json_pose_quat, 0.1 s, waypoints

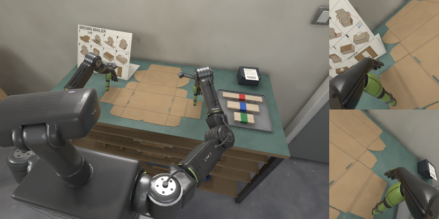R 637 -258 869, -19 0 -98, 98 -2 -19, 96, tips 15 -12 123, 21 106 124, 4 106 125, -13 107 122, -28 104 102. L 650 258 866, -17 -1 -99, -99 1 17, 96, tips 15 12 123, 21 -106 124, 4 -106 125, -13 -107 122, -28 -104 102. Base. Camera -108 -265 1564, 66 17 -73, 23 -97 -2
{"right": {"position": [0.637, -0.258, 0.869], "rotation": [0.069, -0.710, -0.697, 0.067], "gripper": 0.096, "thumb": [0.015, -0.012, 0.123], "index": [0.021, 0.106, 0.124], "middle": [0.004, 0.106, 0.125], "ring": [-0.013, 0.107, 0.122], "little": [-0.028, 0.104, 0.102]}, "left": {"position": [0.650, 0.258, 0.866], "rotation": [0.062, 0.701, -0.708, -0.057], "gripper": 0.096, "thumb": [0.015, 0.012, 0.123], "index": [0.021, -0.106, 0.124], "middle": [0.004, -0.106, 0.125], "ring": [-0.013, -0.107, 0.122], "little": [-0.028, -0.104, 0.102]}, "base": [0.000, 0.000, 0.000]}

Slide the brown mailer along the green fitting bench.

{"right": {"position": [0.652, -0.260, 0.851], "rotation": [0.050, -0.711, -0.699, 0.055]}, "left": {"position": [0.666, 0.256, 0.849], "rotation": [0.049, 0.703, -0.708, -0.044]}, "base": [0.000, 0.001, 0.001]}
